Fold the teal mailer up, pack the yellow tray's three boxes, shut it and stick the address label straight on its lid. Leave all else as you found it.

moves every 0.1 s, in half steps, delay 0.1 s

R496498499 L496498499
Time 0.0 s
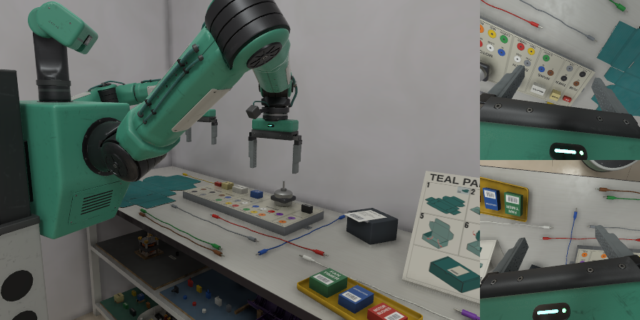C511 R522548471500600500413500550110e502475381 L460549585499600499413500549110e367506590

E508501
E529505
E559509
E590514
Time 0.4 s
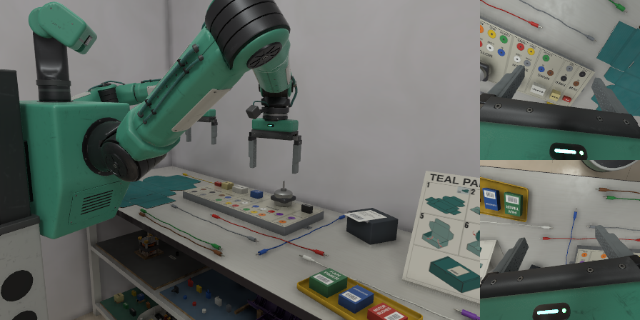C511 R522548471500600500413500550110e502475381 L460549585499600499413500549110e367506590

E618519
E638522
E648524
E648524
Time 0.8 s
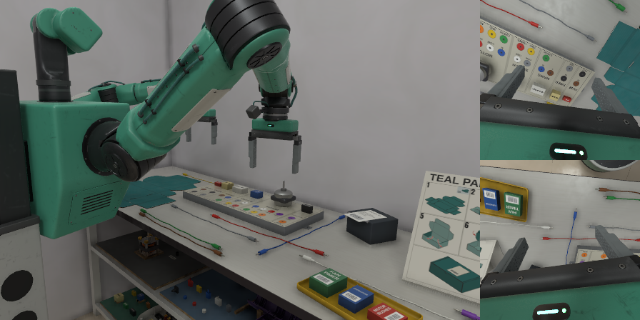C511 R522548471500600500413500550110e502475381 L460549585499600499413500549110e367506590

E638522
E618518
E589514
E555509
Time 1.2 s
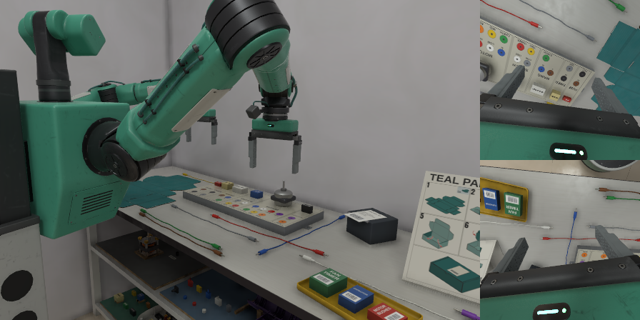C511 R522548471500600500413500550110e502475381 L460549585499600499413500549110e367506590

hold
hold
hold
hold
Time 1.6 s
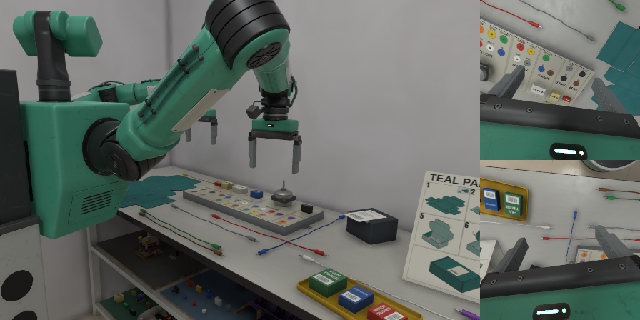C511 R522548471500600500413500550110e502475381 L460549585499600499413500549110e367506590

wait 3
B502505500
B505516499
B509529498
L490500506 B513541498
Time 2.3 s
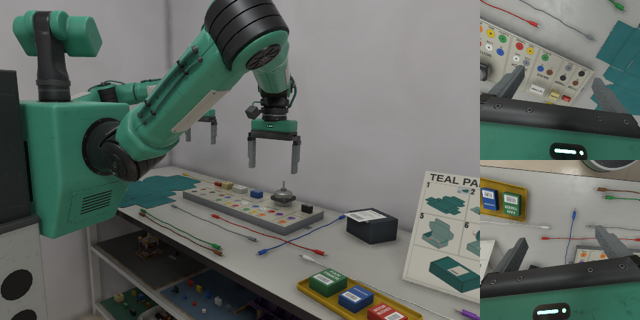C511 R520548474499600501413499550110e497475386 L458549587499600500413499550110e363506595

B516550498
B518554498
B519556498
B518555497
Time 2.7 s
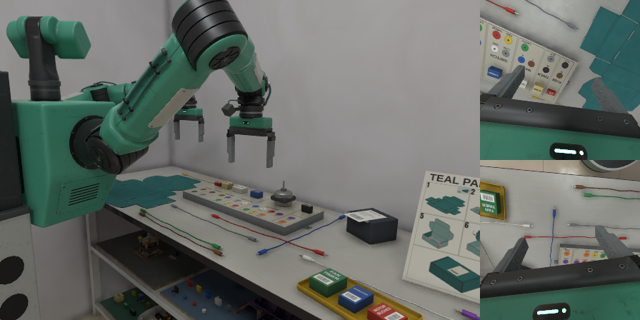C511 R505548489500600500414500550110e485475399 L443549603499600499413500550110e351506609

B516549497
B513541499
B510531499
B506519499
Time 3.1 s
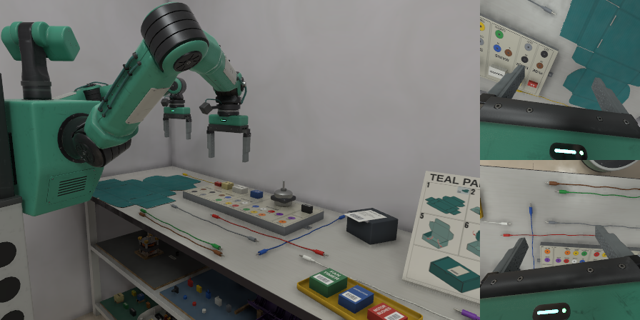C511 R489548505500600500414500551110e469475415 L429549620499600499414500551110e337506626

hold
B500501500
B500501500
B501502500
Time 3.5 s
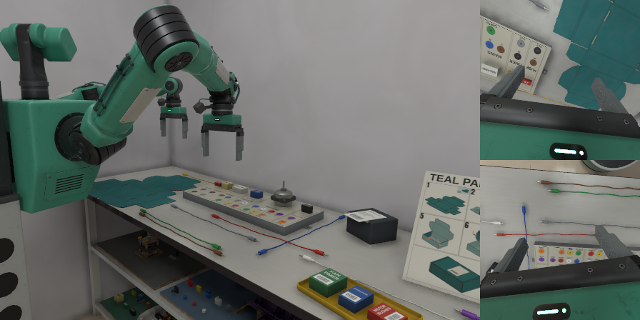C511 R486548508500600500414500551110e465475419 L426549623499600500414500551110e334506630

R494496504 B502503500
B502504500
B501505500
B501506500
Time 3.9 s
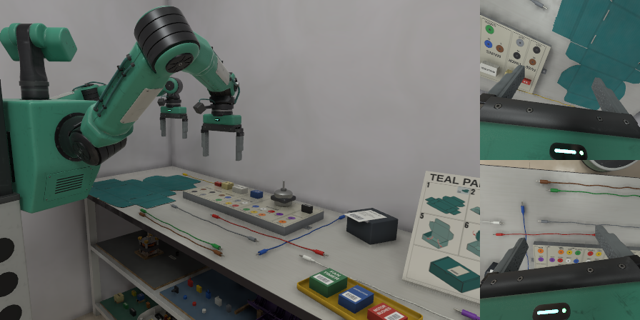C511 R485548510500600500414500551110e464475421 L425549625499600499414500551110e332506631

B502506499
B503507499
B503508500
B502508500
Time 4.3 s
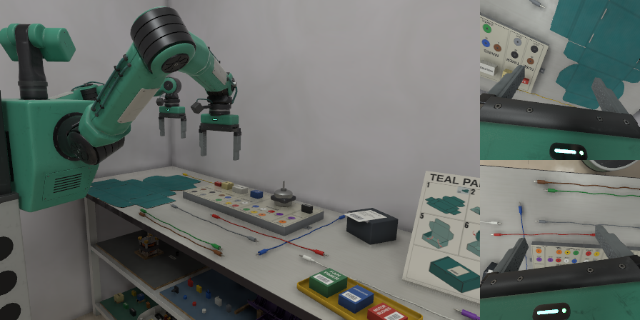C511 R484548511500600500414500551110e462475422 L423549626499600500414500551110e331506633

B502508500
B503509499
B503509499
B503510500
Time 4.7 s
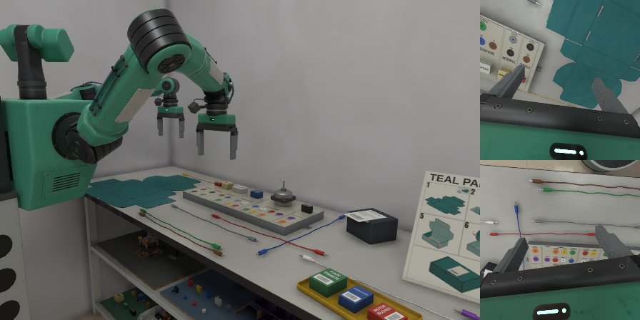C511 R481548514500600500414500551110e459475425 L421549629499600499414500551110e329506636

B503510500
B504510499
B504510499
B503510500
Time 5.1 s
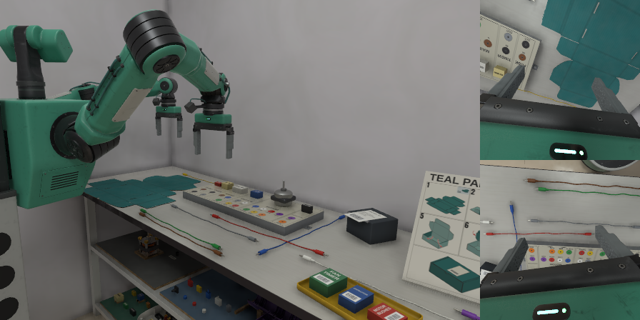C511 R478548518500600500414500551110e456475428 L418549633499600499414500551110e326506639

B503510500
B503510500
B503509499
B503509499
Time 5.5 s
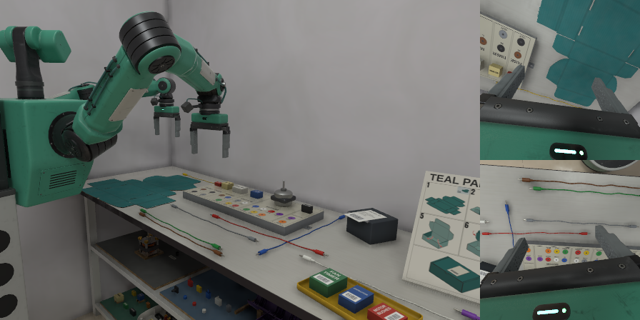C511 R474548521500600500414500551110e452475432 L414549636499600499414500551110e322506644

B503509500
B503508500
B502507500
B502507500
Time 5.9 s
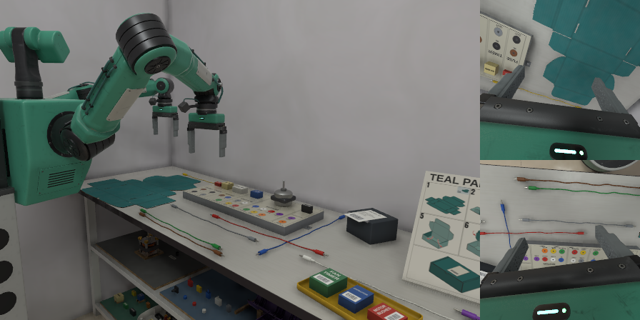C511 R472548524500600500414500552110e450475435 L412549639499600499414500551110e320506647

B502507500
B502506499
B502505499
B502504500
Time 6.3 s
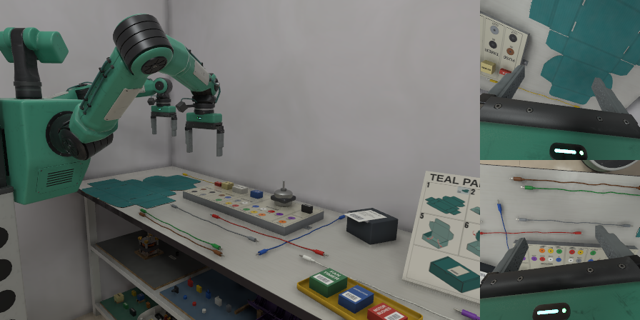C511 R470548526500600500414500552110e448475437 L410549641499600499414500552110e318506648

B501503500
B500503500
hold
hold
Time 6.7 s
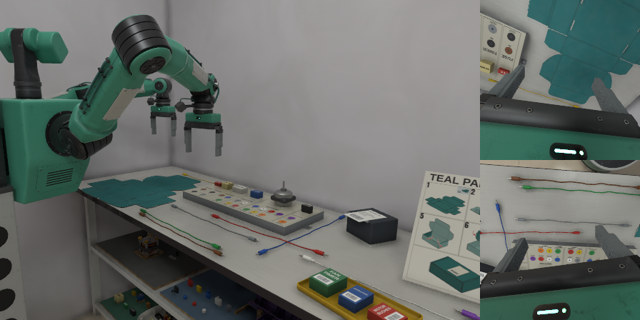C511 R469548527500600500414500552110e447475438 L410549642499600499414500552110e317506650

hold
hold
hold
hold
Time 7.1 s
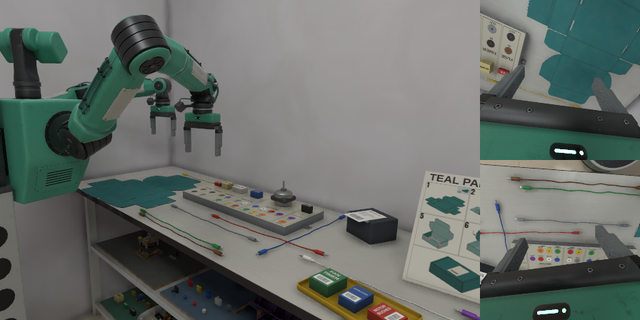C511 R469548527500600500414500552110e447475438 L409549642499600499414500552110e317506650

hold
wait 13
R500500498502502500500
R504502498504504502500e512518495
R510506498504506504500e520532491
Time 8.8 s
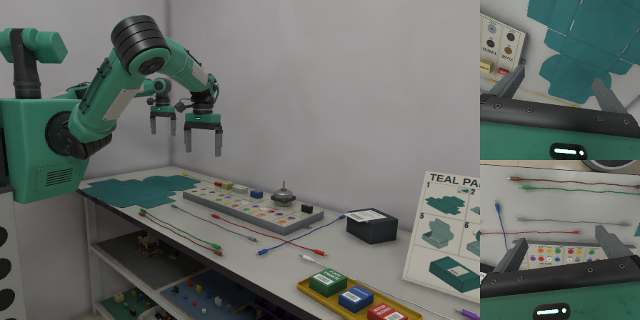C511 R470548527499600502415498553110e448477437 L409549642499600499414500552110e317506650

R514510499506510506500e523540489
R516516501508512506500e525550487
R518520503510512507500e529562487
R518524507510512509500e535574488
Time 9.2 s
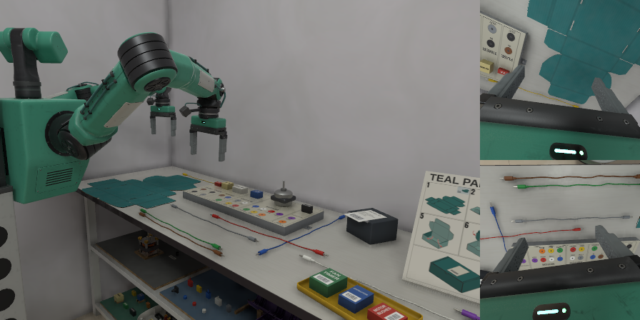C511 R473552527495600507419492559110e451484434 L409549642499600499414500552110e317506650

R521530513509512512500e542580496
R519538521509514514500e544584504
R515542529509512514500e547592512
R512542537507510514500e549594522
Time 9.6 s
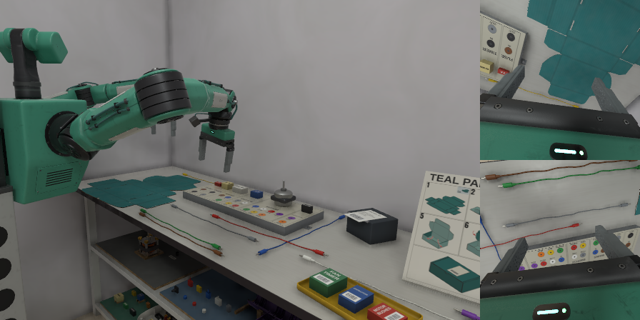C511 R478560531486598515427480565110e459501433 L409549642499600499414500552110e317506650

R508544550505508514500e554598537
R503544562503506512500e555592551
R498542572502504510500e555584565
R492538580500502508500e550578578
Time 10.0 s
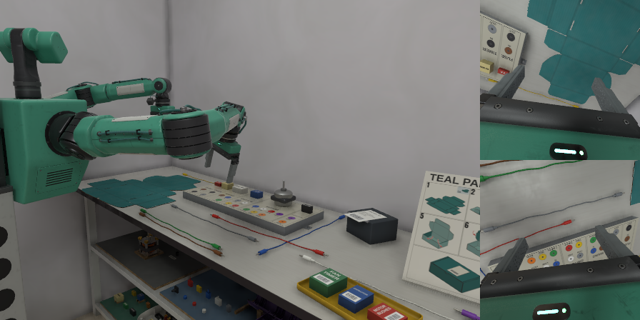C511 R480570543477595519433470568110e470521440 L409549642499600499414500552110e317506650

R486532589496500506500e549566592 Le504500498
R481526593494498504500e545554600
R477514597494496498500e542534610
R473510593492494496500e534518612
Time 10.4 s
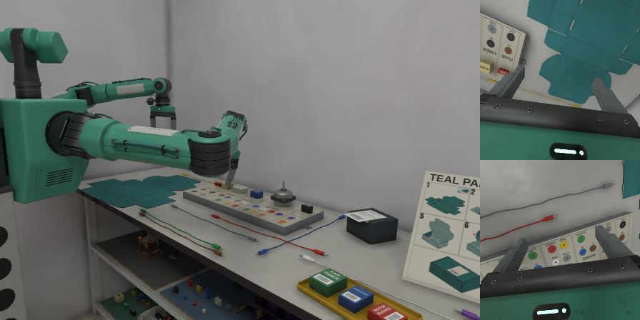C511 R477578566473595515434470569110e483537466 L409549642499600499414500551110e317506650

R473500591492494492500e526510611
R470496586493496488500e519496605
R470492580493496486500e513486603
R474484573491496484500e507482602
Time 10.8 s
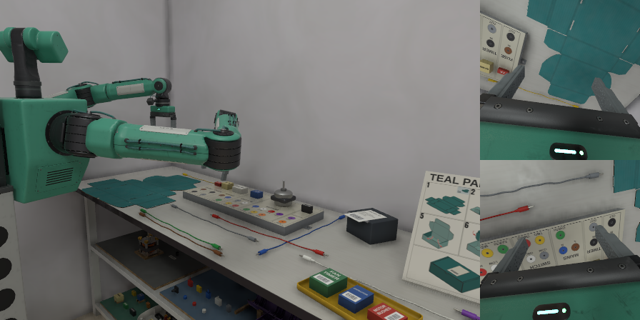C511 R472578584478597509430478568110e486538484 L409549642499600499414500552110e317505650

R475480565493496482500e502472590
R479480557495496482500e500468576
R482478549495498484500e495474568
R486480541495498486500e493472558
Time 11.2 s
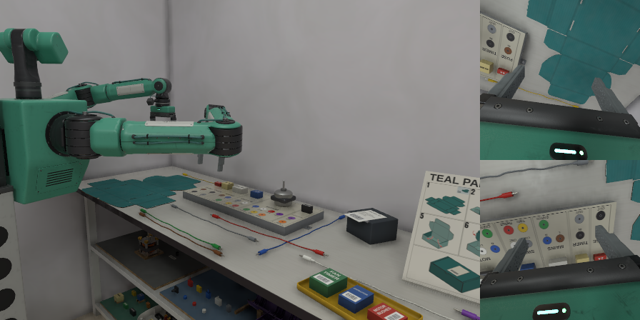C511 R467573599492600502426493567110e487530507 L409549642499600499414500552110e317505650

R488484531497498488500e492472548
R489484523498500490500
R493488514500500492500
R494494506
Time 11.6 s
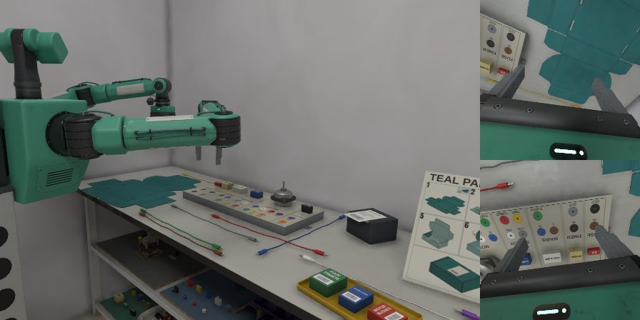C511 R465570605500600500425500566110e486526514 L409549642499600499414500552110e317506649

hold
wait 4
R496496498
hold
R496496498
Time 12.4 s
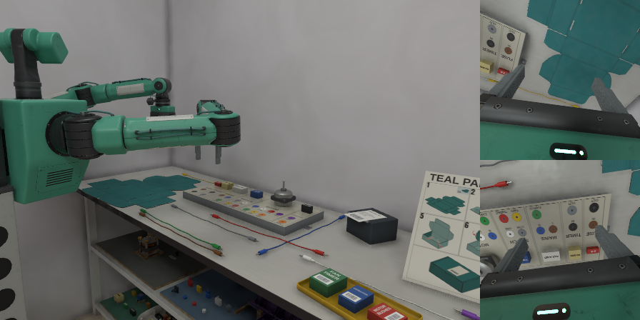C511 R465570605500600500425500566110e486526514 L409549642499600499414500552110e317506649

hold
hold
R491506514500500500492 L489510529500502500487
R486514531500500500479 L481522561500506500469
R478522545 L474532583500506500500
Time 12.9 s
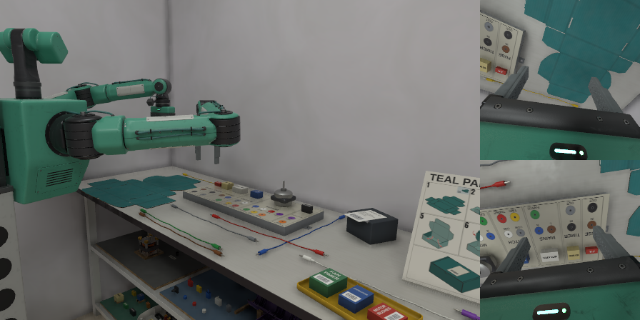C511 R464571607500600500425499566093e485526516 L408551647499600500415499553087e316506650

R475526553500500498486 L473536593500506498482
R475528555e483508559 L473536593500508498500
R475528555500500500487e481504557 L473534593502508500482
R475528553e479508557 L473536591502508500500
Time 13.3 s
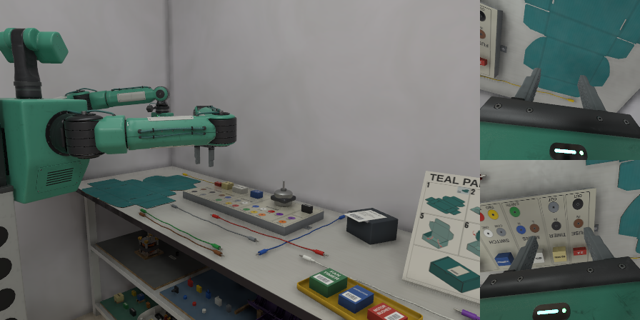C511 R459577619500600500425500566065e482528527 L403559667500600499418500557051e311512653

R477528553500500500486e477516557 L473536593502508500482
R475526557 L473536595502508500500
R475528557502500498486 L473538593502508500486
R477528555 L468540590502508500500
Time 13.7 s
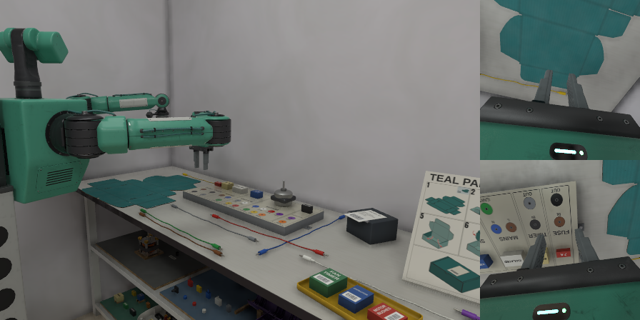C511 R454584632500600499425500566038e477530540 L397568689499600499422500562014e310518655

R477528555500500500487 L462542586502506500490
R475526555 L454546576502504498500e504526502
R475528555502500500488 L445552569502504498500e496526504
R475530553e459512556 L439556561e490532506
